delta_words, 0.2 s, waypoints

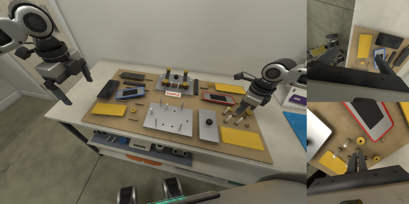R 385 417 304, 0 100 0, 68 0 73, 7. L -264 284 298, 0 100 0, 23 0 97, 110. Base. Head -10 50. Camera 476, 0 77 64, 100 0 0

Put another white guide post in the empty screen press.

R up 17 tipaway 0 close 7 B500500500
